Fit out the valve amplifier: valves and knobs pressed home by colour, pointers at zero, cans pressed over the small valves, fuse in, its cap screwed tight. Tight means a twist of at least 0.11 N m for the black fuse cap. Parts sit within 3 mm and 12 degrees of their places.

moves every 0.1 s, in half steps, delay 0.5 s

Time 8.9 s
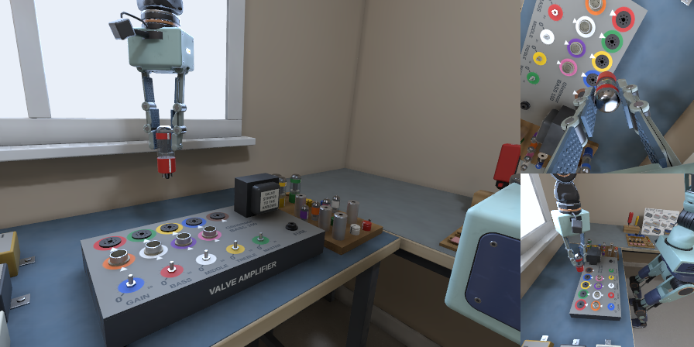C514 R455513374501600500401501515030e524409330

R496550495
R500526500
R501510502
hold
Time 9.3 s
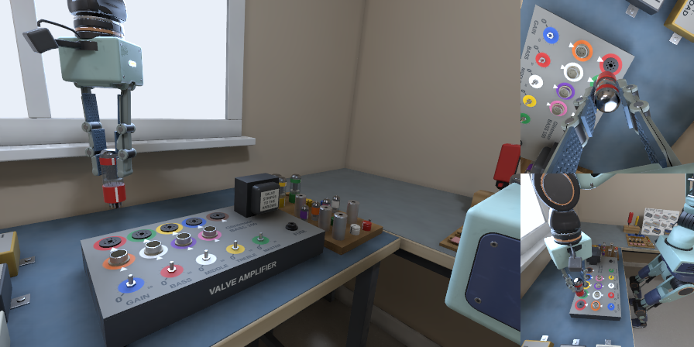C514 R440523357500600500401500517030e514415323

hold
hold
R499500503500498500500
R498504505500494500500
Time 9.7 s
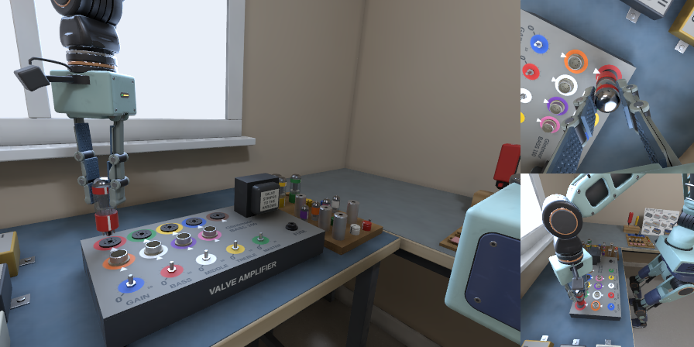C514 R439532355500600500401500517030e510420323

R497508508500492500500
R498512505500492500500
R499514503500492500500
R498514501500496500500
R500510500500516500500
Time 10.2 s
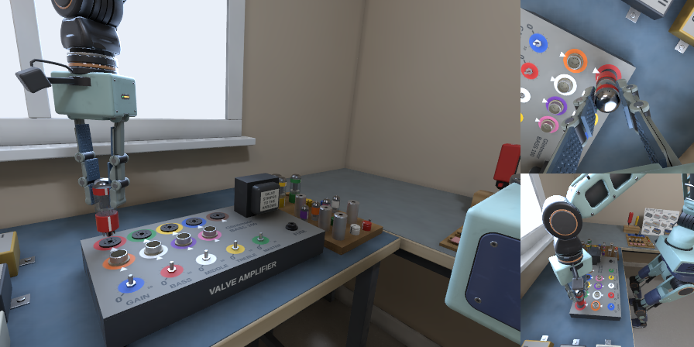C514 R439533356500600500401500516030e509421324

R500506500500530500500
R500504500500516500500
R500504500500496500500
R500502500500492500500
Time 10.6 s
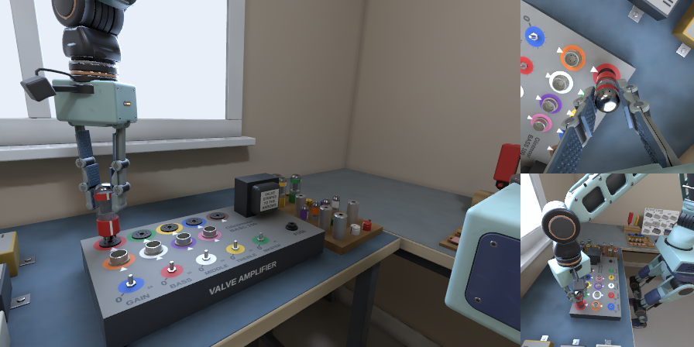C514 R439536357500600500400500510030e508423325

hold
hold
R500508500500498500500
R500516500500496500500
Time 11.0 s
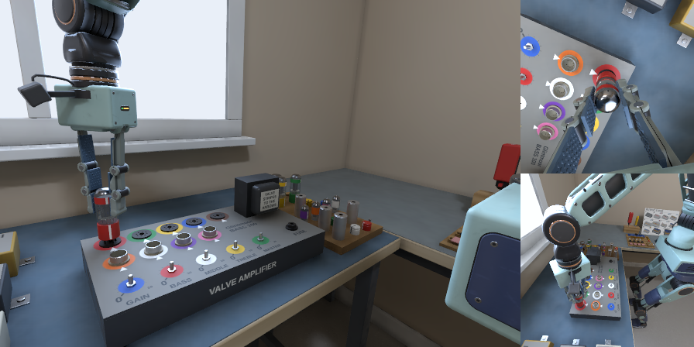C514 R439537357500600500402500521030e508424324

R500518500
R500518500
R500524500
R500530500
R500532500
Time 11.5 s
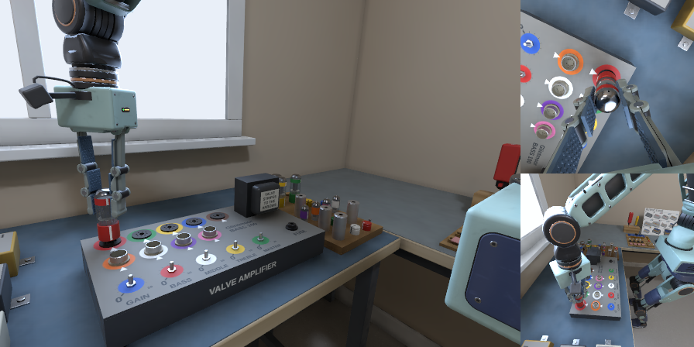C514 R439538357500600500402500518030e507424325

hold
hold
R498512501
R498498501
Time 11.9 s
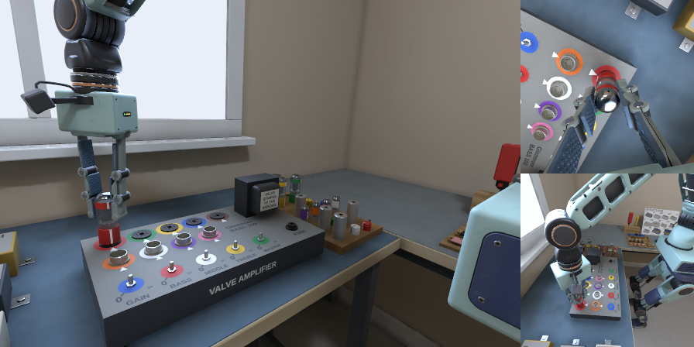C514 R439539357500600500401500517030e507425325

R498494501
hold
hold
R499494503499500498514
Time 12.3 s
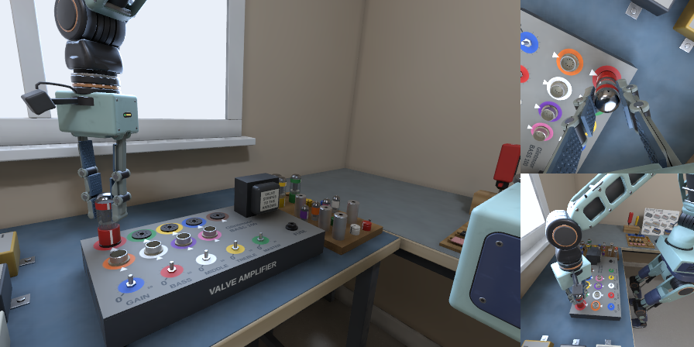C514 R439539357499600500401499517030e507425325

hold
hold
hold
R499490498
R499470498
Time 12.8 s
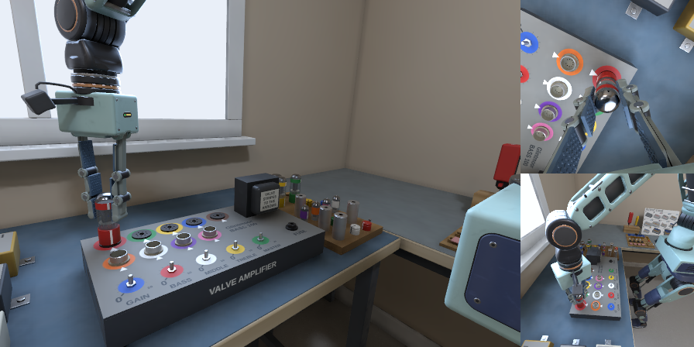C514 R439539357499600500401499517030e507424325

R503440501
R507412506
R523408523500494500500
R548428547500482500500
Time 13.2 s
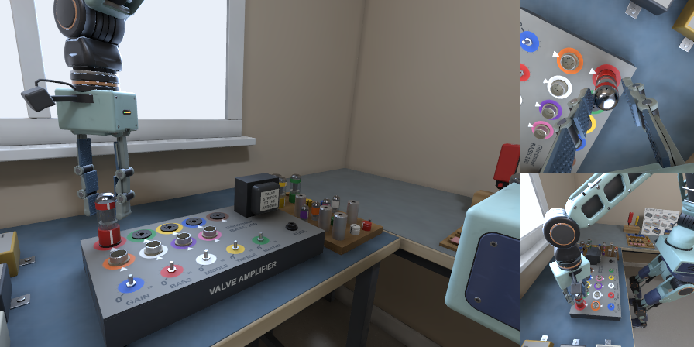C514 R439538357500600500401500517044e507424325

R573458569500466500500
R585486581500448500500
R589504586500438500500
R589512588500434500500
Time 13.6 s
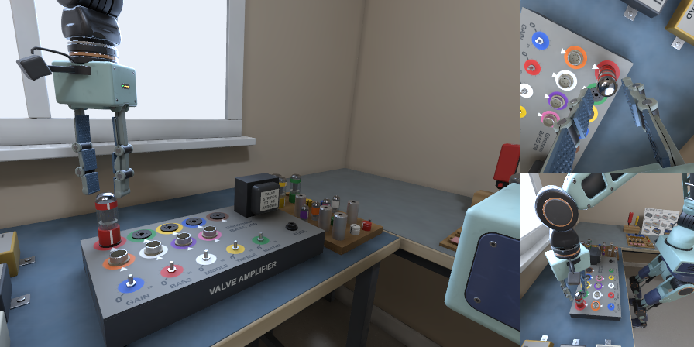C514 R439526357500600500401500517044e511419324

R591514585500432500500
R594516588502430499500
R591516587502430499500
R591514587500430500500
